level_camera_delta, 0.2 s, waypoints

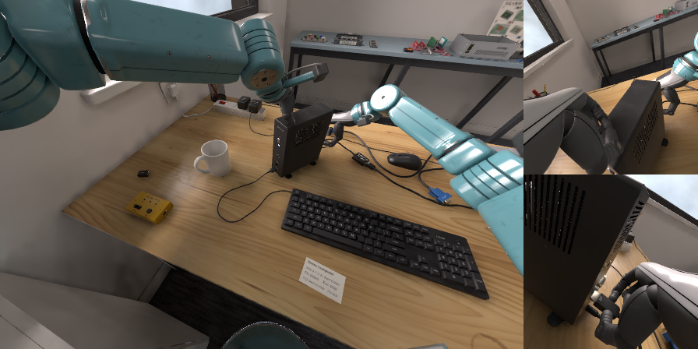R 213 398 497, -25 96 -13, -60 -5 80, 7, tips 18 31 107, 19 61 109, 6 46 62. L 78 257 408, 35 94 2, -1 2 -100, 0, tips 19 -41 101, 19 -55 103, 7 -43 72. Base. Camera 442, 0 75 66, 100 0 0

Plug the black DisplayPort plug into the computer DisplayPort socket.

R500502501500500500493t503522486i504478484m500500500 L500521499497500501501t498506505i498495505m500500500 B500500500
